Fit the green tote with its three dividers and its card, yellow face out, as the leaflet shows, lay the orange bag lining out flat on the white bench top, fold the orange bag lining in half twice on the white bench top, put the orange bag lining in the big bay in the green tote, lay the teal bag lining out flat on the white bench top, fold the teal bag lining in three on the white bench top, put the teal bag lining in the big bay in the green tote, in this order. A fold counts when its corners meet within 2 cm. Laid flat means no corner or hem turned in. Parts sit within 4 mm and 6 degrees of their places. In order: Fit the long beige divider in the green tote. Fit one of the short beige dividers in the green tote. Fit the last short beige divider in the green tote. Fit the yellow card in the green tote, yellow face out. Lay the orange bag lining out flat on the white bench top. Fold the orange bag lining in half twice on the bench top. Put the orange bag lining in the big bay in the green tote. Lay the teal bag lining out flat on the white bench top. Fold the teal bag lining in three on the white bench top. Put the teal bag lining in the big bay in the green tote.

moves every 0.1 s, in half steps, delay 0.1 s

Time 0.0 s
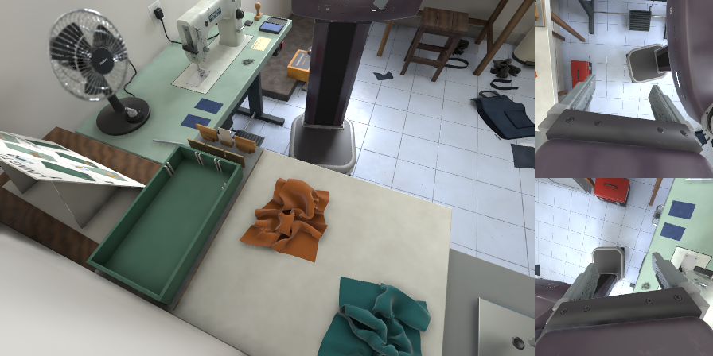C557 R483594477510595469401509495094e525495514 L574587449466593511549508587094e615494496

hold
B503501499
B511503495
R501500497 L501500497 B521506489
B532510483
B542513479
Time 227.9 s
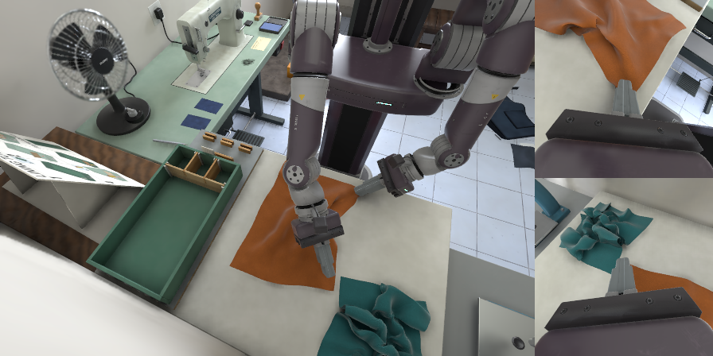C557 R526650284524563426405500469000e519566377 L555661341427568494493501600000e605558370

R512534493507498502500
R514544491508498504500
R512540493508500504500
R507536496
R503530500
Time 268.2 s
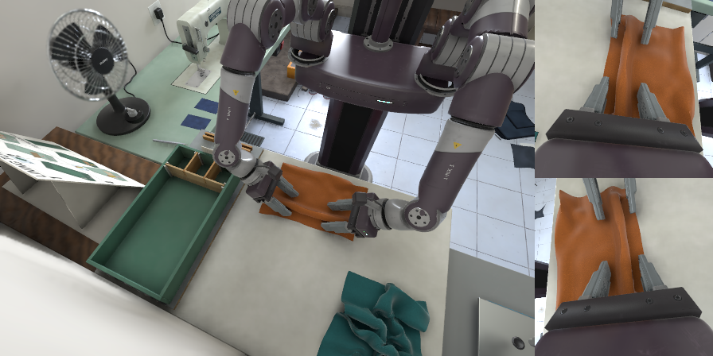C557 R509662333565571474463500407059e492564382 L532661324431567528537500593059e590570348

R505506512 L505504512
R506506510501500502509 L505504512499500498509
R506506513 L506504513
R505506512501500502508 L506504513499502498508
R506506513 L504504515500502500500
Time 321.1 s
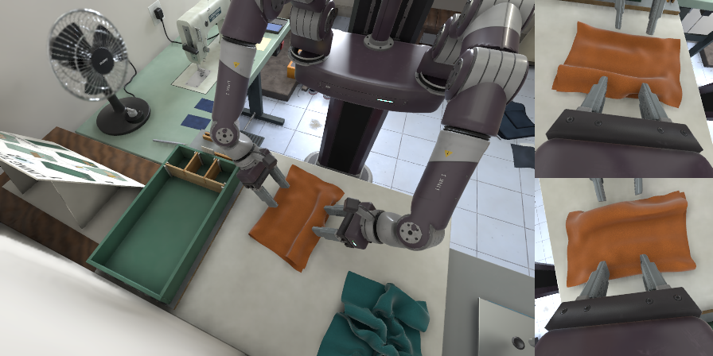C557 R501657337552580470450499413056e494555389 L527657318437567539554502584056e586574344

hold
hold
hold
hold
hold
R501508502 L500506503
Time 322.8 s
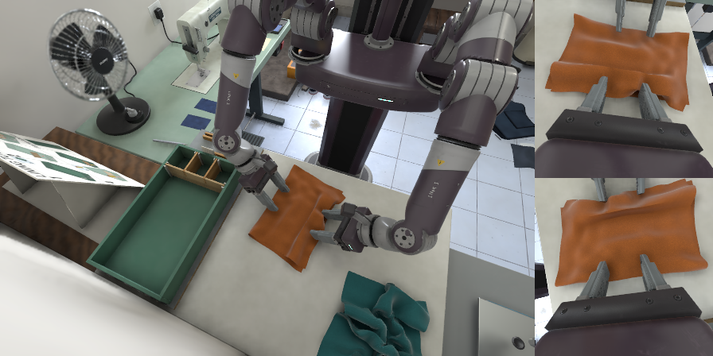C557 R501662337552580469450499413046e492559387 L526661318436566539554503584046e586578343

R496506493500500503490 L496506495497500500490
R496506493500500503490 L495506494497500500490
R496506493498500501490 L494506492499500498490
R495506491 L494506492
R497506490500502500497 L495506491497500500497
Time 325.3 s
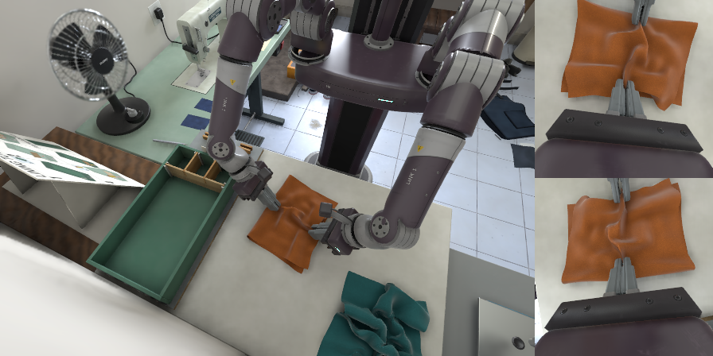C557 R498662331552580469450498413002e492562385 L522661313450581530554502584006e580575344

R501502502 L501500502
hold
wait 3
R501486502 L501484502
R501472502 L501470502
R501460502 L501460502
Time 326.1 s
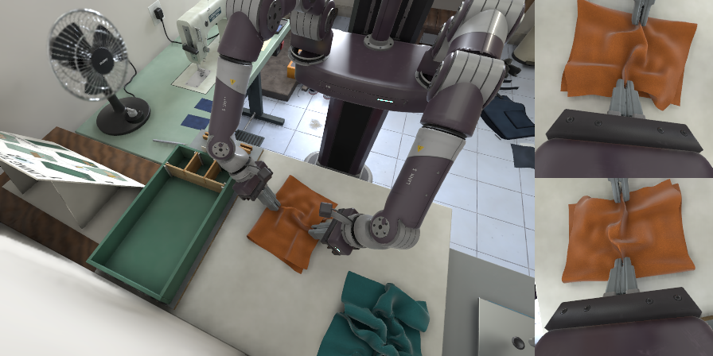C557 R498660331551580469450498414002e492559386 L522659313450581530554502584004e580572345

R503462503 L503462503502500499500
R501474502 L503476503
L501492502
hold
R501500502
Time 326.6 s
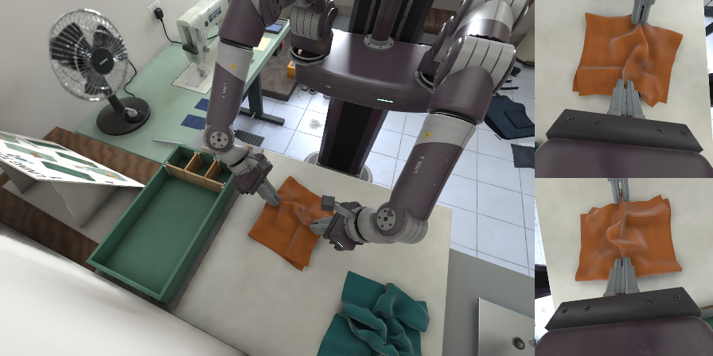C557 R498654331551580469450499413002e493556388 L522654313450581531554501584004e580569346

hold
hold
R503498503 L503498503
R503498503
hold
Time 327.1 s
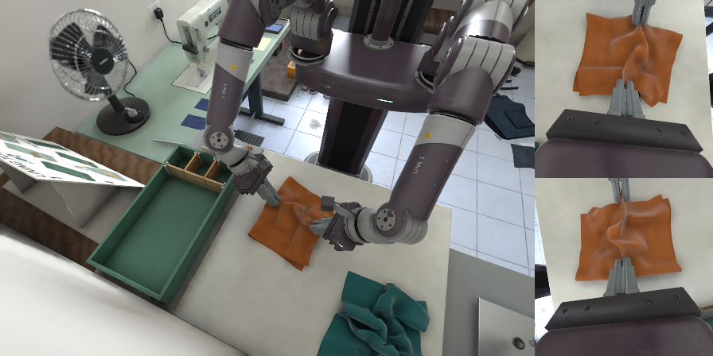C557 R498654332551580469450498413002e493556388 L522654313450581531554501584004e580569346

hold
R499476496500502500500 L503476497
R497454490 L502454493
R495444488 L501442489
R496446485 L500446487500498500500
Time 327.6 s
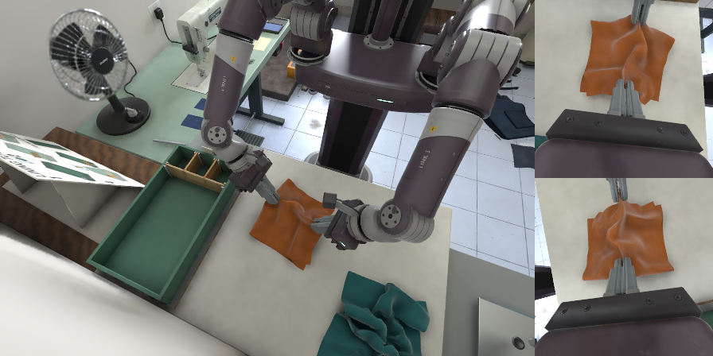C557 R498647330551580468449498414002e494552389 L522646312450581530554502584004e581565346

R492448478500498500500 L499448483500496500500
R492450478502494499500 L497450481500494500500
R492452478500494500500 L497454481500494500500
R493454480500494500500 L499454483500496500500
R495456481500494500500 L498456486500496500500
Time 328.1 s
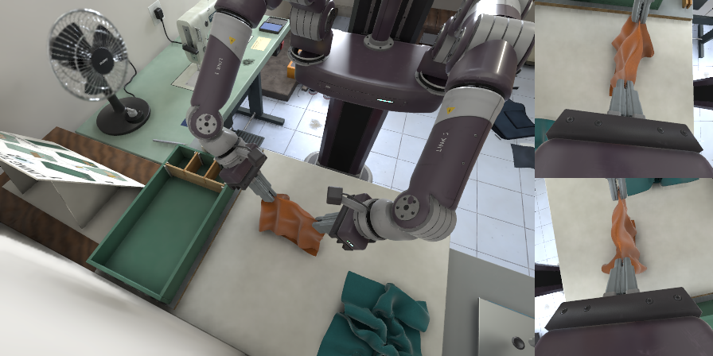C557 R495634324552580471452499412002e495549389 L522634307449581528550502586004e582561347

R495460481 L498460486500494500500
R497474490 L501474492
R500490497500498500500
L501498502
hold
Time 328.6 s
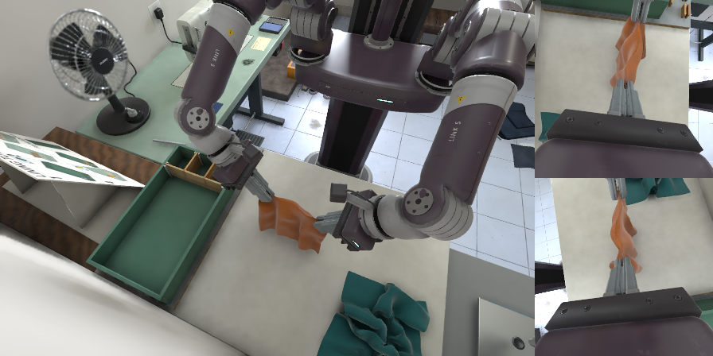C557 R494629321553580472455499411002e495549388 L521628305448581527548502588004e583559347

hold
hold
hold
hold
hold
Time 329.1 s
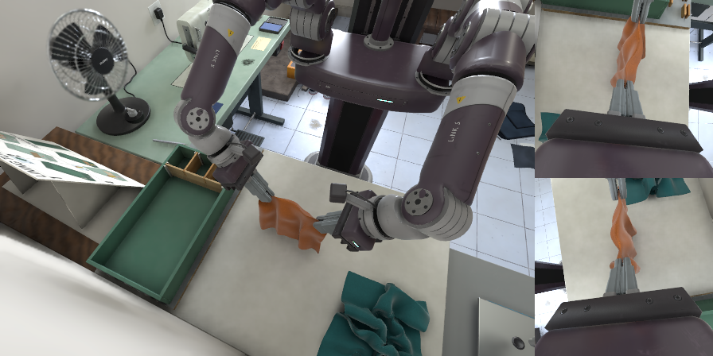C557 R494629321553580472455499411002e495549388 L521628305448581527548502588004e583559347

hold
hold
hold
hold
hold
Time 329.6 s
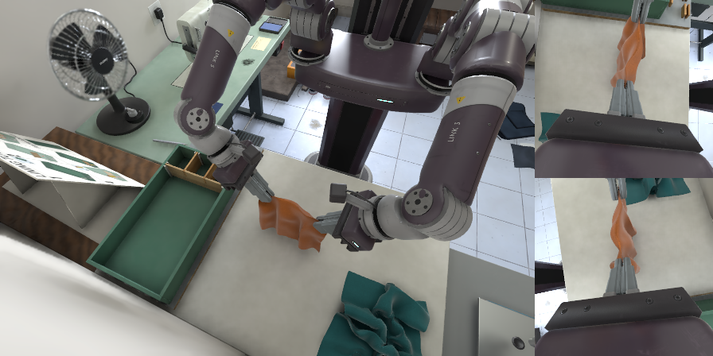C557 R494629321553580472455499411002e495549388 L521628305448581527548502588004e583559347

hold
hold
hold
hold
hold
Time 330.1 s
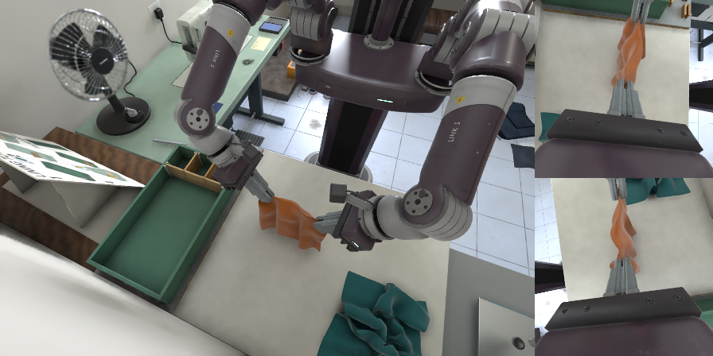C557 R494629321553580472455499411002e495549388 L521628305448581527548502588004e583559347

hold
hold
hold
R516496534498498501500 L520496536500498500500
R530494566498496501500 L537494568500496500500
R540490584500496500500 L549490587500496500500
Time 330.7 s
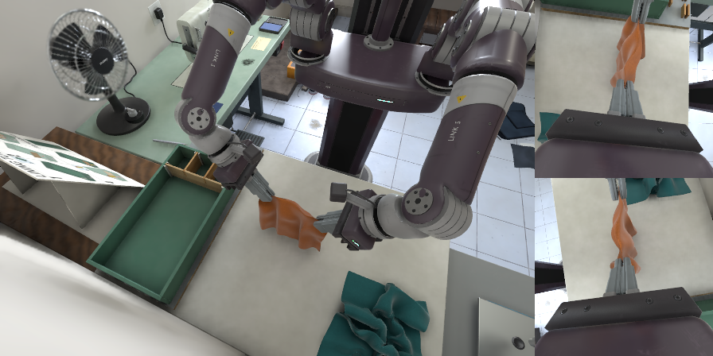C557 R496629325553580472455499411002e497544393 L523629309447581526547502588004e585552352

R538492583502494499500 L548492585502496499500
R533498574 L542498575
R530502566 L537502568
R528502568501496502500 L535504567
R528500568 L534502568
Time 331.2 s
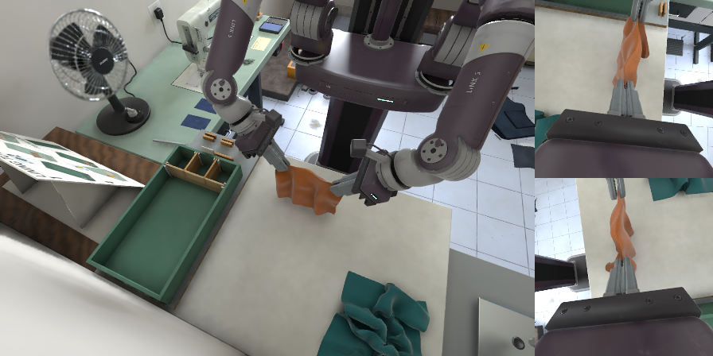C557 R506629344554580473458499409002e502535403 L533628329446581525545502590004e592541365

R527502563 L533502564499498498500
R522506554 L528506552
R508516522 L512516521
R492524491 L495524488502500499500
R480526467 L483526464
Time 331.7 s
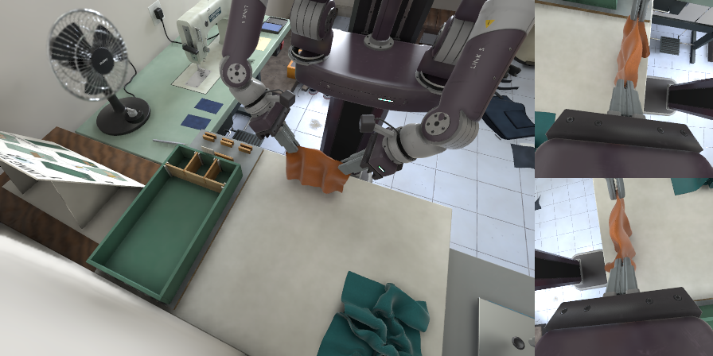C557 R511632355554580474459499409002e503534406 L539631340446581524544502590004e594539370

R475522458 L478522456
R473516452 L477518451
R470514449498500501500 L476516447
R469520445 L472518442
R468526443 L471524438
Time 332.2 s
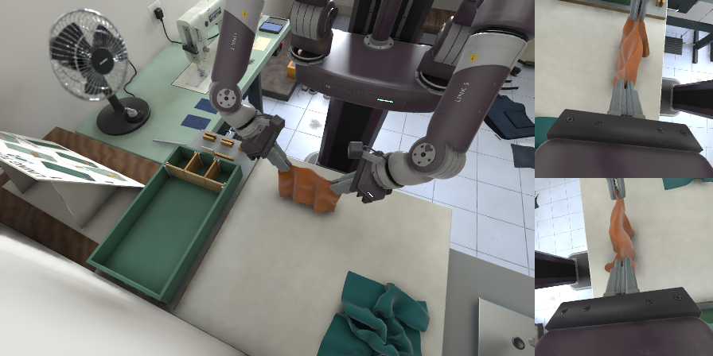C557 R504637343555580475459499409002e498542396 L532637328447581525544501590004e589548359

R468532443 L471532441
R469534445 L474536444
R470538449 L476538447
R474542454 L477540451
R477542460 L481542456
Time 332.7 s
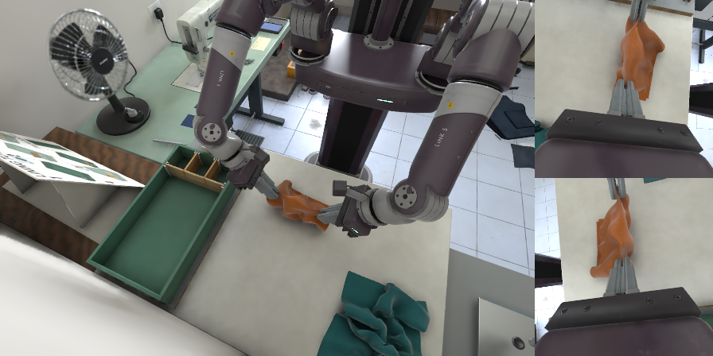C557 R496647329555580475460500409002e492557386 L525646314447581526544501590004e583562348

R478540464 L482540460
R480538467 L483538464
R482534473 L487534469
R489522483 L495522481
hold
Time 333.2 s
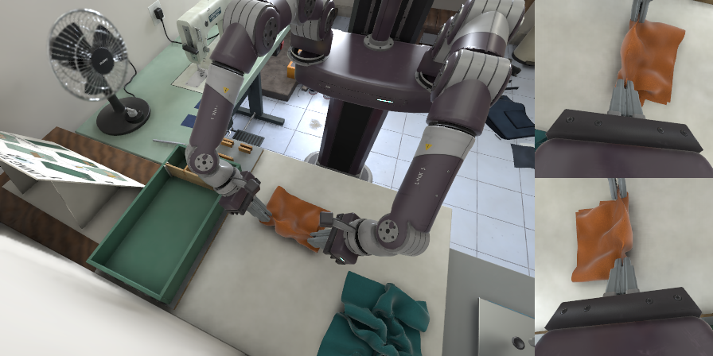C557 R492657320555580475459499409002e489569381 L520656304447581526544501590004e580575342

hold
hold
hold
R496476495 L500478494499498498500
R494456490 L498456488
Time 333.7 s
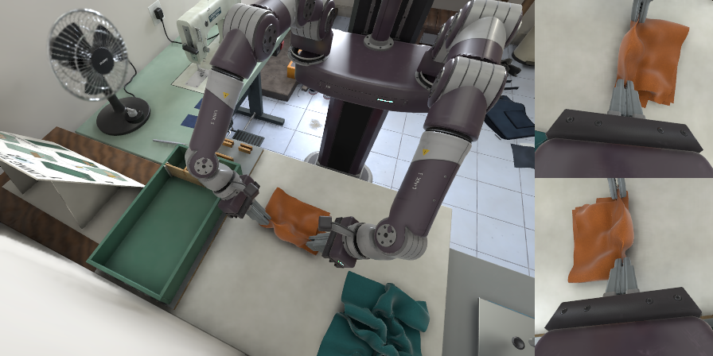C557 R492657319555580475459499409002e489569381 L520657304446581525544501590004e580575342

R490448485 L497448484499496498500
R490456482 L495454481500494500500
R488468476 L492468475500494500500
R487482472 L491482471500492500500
R486502470 L491502471500492500500
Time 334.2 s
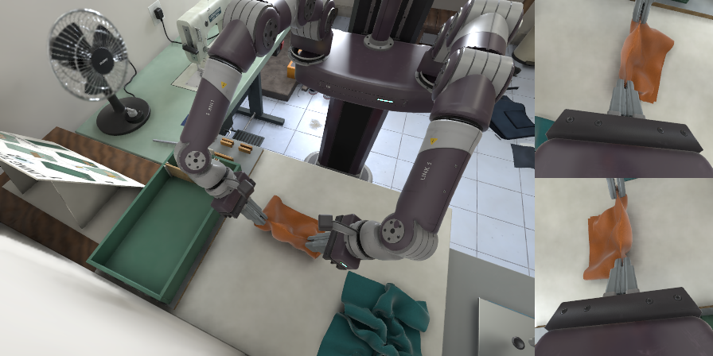C557 R489647314555580475459499409002e489568380 L517646299446581523540501592004e580573341

R485516473 L491516474497492500500
R488526476 L492528475497492500500
R488532479 L493532480500492500500
R489536481 L495534481500494500500
R490534482 L496532483498494501500
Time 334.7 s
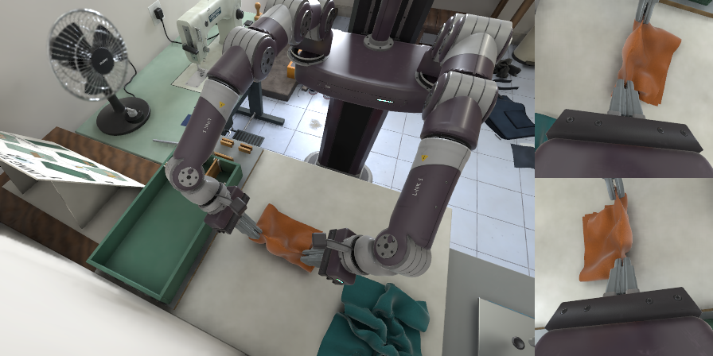C557 R486653307555580475459499409002e487583376 L515653293444581520534501594004e578584338

R494520490 L498520488
L502506496
L506498500499498498500
hold
hold
